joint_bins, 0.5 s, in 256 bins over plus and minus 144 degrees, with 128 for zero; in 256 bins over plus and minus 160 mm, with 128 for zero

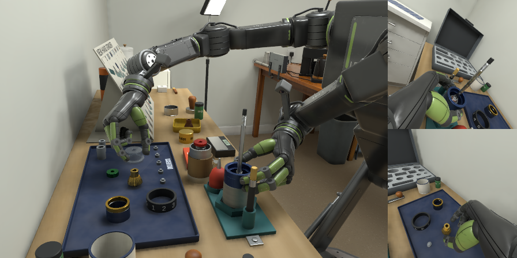R joints 81 36 -91 59 112 -40 8, 658 -159 73, -11 49 -87, 98 22 0, 20, tips 15 22 124, 15 72 125, 6 44 74, -10 40 66, -21 39 60. L joints 89 -1 -127 102 31 -109 -143, 519 24 75, 90 -23 -37, -24 -97 1, 47, tips 15 -16 124, 24 -78 125, 7 -79 125, -10 -43 56, -22 -42 50. Torso joints 368. Base. Camera 859 405 350, -49 -80 -35, -86 51 3

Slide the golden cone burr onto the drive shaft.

125 124 129 123 128 129 125 54 128 128 128 128 128 128 128 128 128 128 128 128 128 128 128 128 128 128 128 128 128 128 87 128 128 128 128 128 128 128 128 128 128 128 128 128 128 128 128 128 128 128
